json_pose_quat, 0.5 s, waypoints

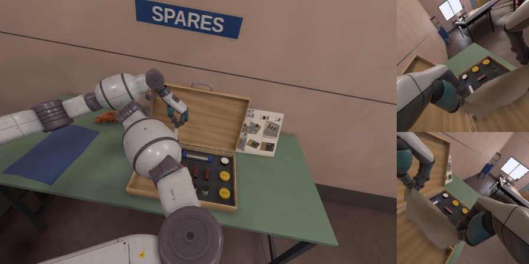R 724 -230 289, 0 1 -100, 59 -81 0, 0, tips 23 48 153, 30 63 155, 7 59 153. L 917 -141 287, -1 0 -100, -41 91 0, 0, tips 17 -59 149, 31 -66 154, 5 -71 155. Base. Camera 296 -563 928, 67 31 -67, 52 -84 13
{"right": {"position": [0.724, -0.230, 0.289], "rotation": [0.002, -0.950, -0.311, -0.002], "gripper": 0.000, "thumb": [0.023, 0.048, 0.153], "index": [0.030, 0.063, 0.155], "middle": [0.007, 0.059, 0.153]}, "left": {"position": [0.917, -0.141, 0.287], "rotation": [0.003, 0.211, -0.977, -0.001], "gripper": 0.000, "thumb": [0.017, -0.059, 0.149], "index": [0.031, -0.066, 0.154], "middle": [0.005, -0.071, 0.155]}, "base": [0.000, 0.000, 0.000]}

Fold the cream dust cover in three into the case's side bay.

{"right": {"position": [0.707, -0.191, 0.243], "rotation": [0.001, -0.950, -0.311, -0.002], "thumb": [0.027, 0.087, 0.135], "index": [0.028, 0.036, 0.142], "middle": [0.007, 0.051, 0.148]}, "left": {"position": [0.901, -0.103, 0.243], "rotation": [0.003, 0.210, -0.978, 0.000], "thumb": [0.026, -0.085, 0.136], "index": [0.029, -0.043, 0.143], "middle": [0.006, -0.056, 0.148]}}
